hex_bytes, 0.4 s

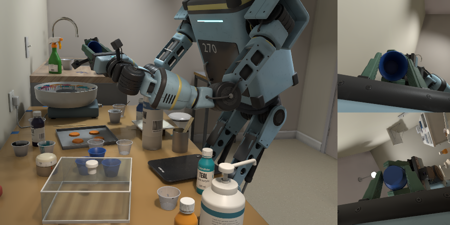R -257 84 1093, 7 -19 -98, 25 95 -17, 47. L -247 73 1085, -68 -39 63, 69 -5 72, 52. Base. Camera 1117, 1 25 97, 100 -5 0

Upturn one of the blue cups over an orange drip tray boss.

8008008008008008009637FC7FD8007FB80C8075AE800800800
